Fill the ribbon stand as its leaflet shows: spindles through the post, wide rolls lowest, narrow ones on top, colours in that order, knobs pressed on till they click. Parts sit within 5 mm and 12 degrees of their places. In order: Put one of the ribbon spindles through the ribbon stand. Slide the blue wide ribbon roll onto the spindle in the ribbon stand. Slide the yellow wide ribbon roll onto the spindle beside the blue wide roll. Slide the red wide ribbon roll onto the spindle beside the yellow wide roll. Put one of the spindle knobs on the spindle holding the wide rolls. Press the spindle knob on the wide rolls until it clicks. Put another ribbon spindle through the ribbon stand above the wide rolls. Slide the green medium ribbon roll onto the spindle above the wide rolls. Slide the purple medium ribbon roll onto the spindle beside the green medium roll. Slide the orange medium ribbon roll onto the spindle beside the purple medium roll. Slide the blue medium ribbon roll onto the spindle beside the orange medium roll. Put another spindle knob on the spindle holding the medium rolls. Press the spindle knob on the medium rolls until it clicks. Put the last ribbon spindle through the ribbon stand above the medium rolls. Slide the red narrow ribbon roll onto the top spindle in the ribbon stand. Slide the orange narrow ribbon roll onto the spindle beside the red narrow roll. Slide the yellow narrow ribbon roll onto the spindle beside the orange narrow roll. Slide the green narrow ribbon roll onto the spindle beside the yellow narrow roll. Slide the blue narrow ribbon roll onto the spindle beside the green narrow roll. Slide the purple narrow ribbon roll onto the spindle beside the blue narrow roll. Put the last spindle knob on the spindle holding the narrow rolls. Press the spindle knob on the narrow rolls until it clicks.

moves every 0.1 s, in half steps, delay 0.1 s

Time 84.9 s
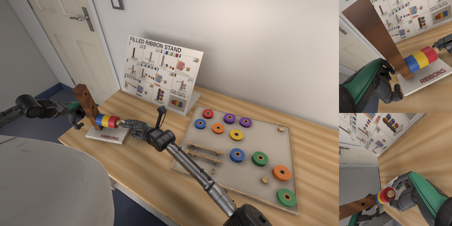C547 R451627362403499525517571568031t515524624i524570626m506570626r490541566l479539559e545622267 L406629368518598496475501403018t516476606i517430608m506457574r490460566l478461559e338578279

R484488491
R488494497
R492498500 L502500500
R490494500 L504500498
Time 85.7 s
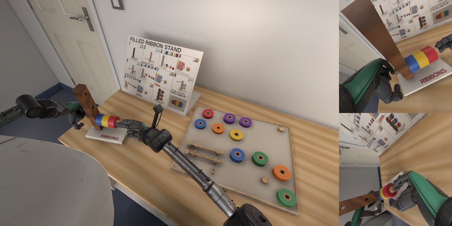C547 R448624361403501526519571568030t515524624i524569625m506570625r490541566l479539559e544622268 L405629368518598496476500403019t516476606i517429608m506457574r490460566l478461559e339578279

R484494499 L514498495i500501499
R480494499 L516498495
hold
Ri501503501
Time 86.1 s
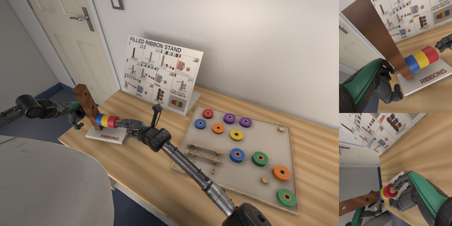C547 R448624361404501526519571568029t515524624i523568625m506568624r490541566l479539559e543622269 L406629368517598496477500403019t516476606i517428608m506457574r490460566l479461559e339578279

R484496497
R488496497i501504501m501503502 L512498497i500503499
R494498498 L508498498
R502498496m501503501 L504498498
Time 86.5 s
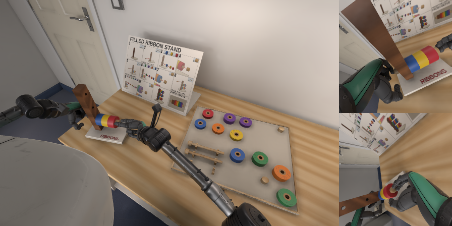C547 R448624361404501526519571568030t515524624i523569625m506569625r490541566l479539559e543622268 L406629368518598496476500403019t516476606i517429608m506457574r490460566l479461559e338578279

R510502498i501503501m500503501 L502498498
R516506501 L500498500i500502500
R518516509i500499500
R513524519i499498500m500498500
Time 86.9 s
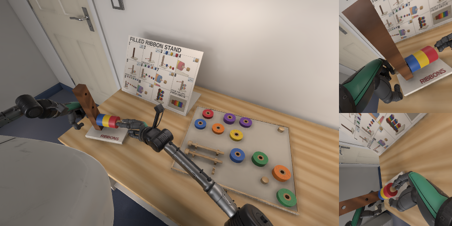C547 R449624361403500525518571568033t515524624i524572626m507572626r490541566l479539559e545622268 L406629368518598496475501403018t516476606i517431607m506457574r490460566l478461559e338578279

R499522522m500498499
R479512519 Li500499500
R469504513i500499499
R472500509
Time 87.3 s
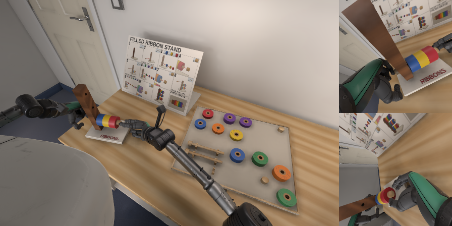C547 R448628365403500525517571568031t515524624i523570626m507570625r490541566l479539559e541622270 L406629368518598496475501403017t516476606i517431607m506457574r490460566l479461559e339578279

R482500505 Li500499500
hold
hold
hold
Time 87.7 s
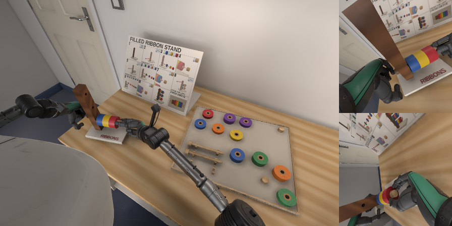C547 R445629366403500525517571568031t515524624i524570625m507570625r490541566l479539559e539622271 L406629368518598496475501403018t516476606i517430607m506457574r490460566l479461559e339578279

Rt500505500i500497500m500495500
hold
Rt501500500i500496500m500495500
Rt500498500i500497500m500495500
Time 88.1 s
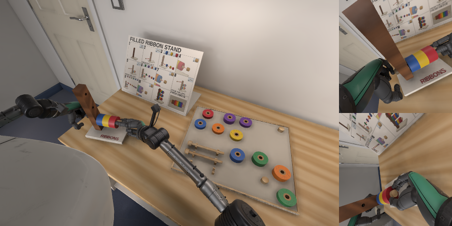C547 R445629366403500525517571568024t515528624i524567625m507566625r490541566l479539559e539622271 L406629368518598496475501403018t516476606i517430607m506457574r490460566l479461559e339578279

Ri500497500m500495500
Rt500499500i500496500m500495500
Rm500495500
Ri500496500m500495500
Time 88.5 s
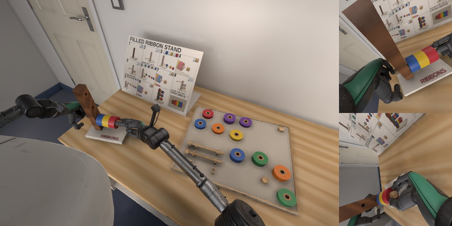C547 R445629366403500525517571568021t515525624i524562625m507559625r490541566l479539559e539622271 L406629368518598496475501403018t516476606i517430607m506457574r490460566l479461559e339578279

Ri500496500m499500500
Ri500496500
Ri500496500
Ri500496500
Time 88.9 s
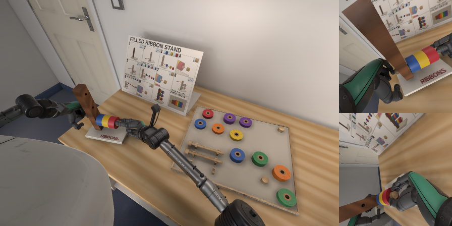C547 R445629366403500525517571568019t515525624i524557625m506560626r490541566l479539559e539622271 L406629368518598496475501403018t516476606i517430607m506457574r490460566l479461559e339578279

Ri500496500m501499500
Ri500495500
Rt500507499i499498499m500497499
Rt501512498i499497498m499495498r500500497l500501498
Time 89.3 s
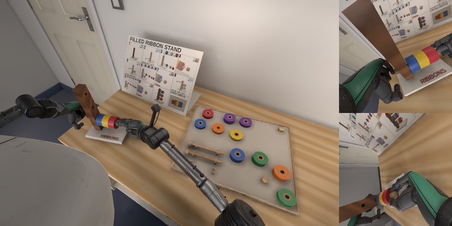C547 R445629366403500525517571568016t515526624i524554626m507559626r490541566l479539559e539622271 L406629368518598496475501403018t516476606i517430607m506457574r490460566l479461559e339578279

Rt501508498i499498498m500497498l501500497
R502500498t500507498i499497498m500495497r500500497l501501497
R504500496t500508498i499496498m500494497r500500497l501501497
R506500496t500509498r500500497
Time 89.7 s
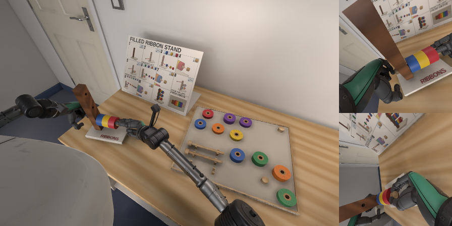C547 R445629366403500525517571568014t515528624i524555624m506559625r490541562l479540556e539622271 L406629368518598496475501403018t516476606i517430607m506457574r490460566l479461559e338578279

R508500496t500511497i499495498m499493497r500500497l500500498
Rt500512497i499494498m499492497r500500497l500500498
Rt500513496m500491496l500500498
Rr500501498l500501498
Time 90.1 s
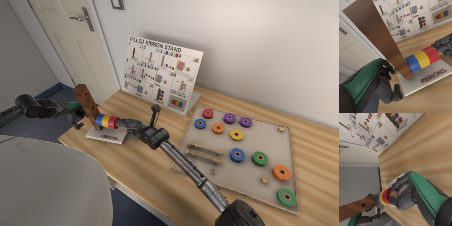C547 R445628366403500525517571568012t515530624i524554624m506560626r490541558l479540553e539622270 L405629368518598496475501403018t516476606i517430607m506457574r490460566l479461559e338578279

Rt500514496i498493498m500489495
R506500498r499501498l500501499
R506500502e506492504
R504500506
Rr500502499
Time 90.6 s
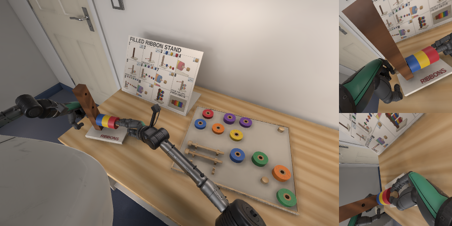C547 R445628366403500525517571568012t515529624i524553625m507559626r490542556l478541551e540621271 L406629368518598496475501403018t516476606i517430607m506457574r490460566l479461559e339578279

L500500498
hold
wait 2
R502500502i499495498
R502500504
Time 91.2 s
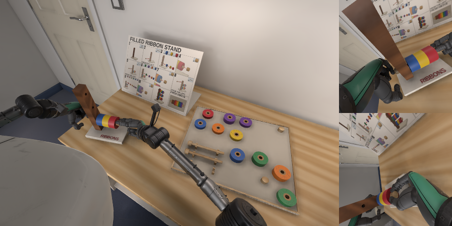C547 R445629367403500525517571568012t515529624i524553625m507559626r490543556l478541551e540621271 L406629368518598496475501403018t516476606i517430607m506457574r490460566l479461559e338578279

hold
Rt499510498i499498500m499492497
hold
Ri499498499
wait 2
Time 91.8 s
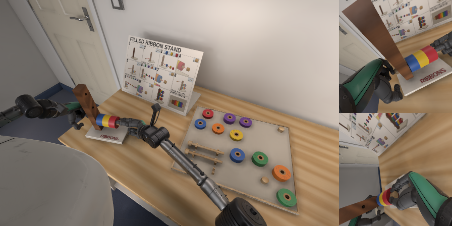C547 R446629367403500525517571568012t515529624i523553625m506558626r490543556l478541551e539621272 L406629368518598496475501403018t516476606i517430607m506457574r490460566l479461559e338578279

Rt500505499i500499500m500496498 Lt501495500i500505500
Rt500499500i500500501m500499500
Ri500501500m500501500 Li501505500
Rt500499500i500502500m500502500 Li500502500
Rt500499500i500503500m500502500 Lt500502500
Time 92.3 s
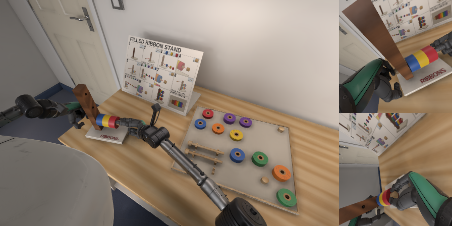C547 R446629367403500525517571568015t515527625i524554625m506560626r490543556l478541551e540621272 L406629368518598496475501403011t517472606i518435608m506457574r490460566l479461559e338578279

Rt500498500i500503500m500503500 Lt500498498i501505498m500500499r500500499l500500499
Rt500492500i500512500m500509500r500498504l500499502 Lt501493497i502509496m500500497r500500497l501500497
Rt500488500i500517500m500514499r500499503l500498505 Lt501492497m500500497
Rt500485500i500521500m500517499r500498506 Lt500502502i499495503m500500502r500500502l500500501
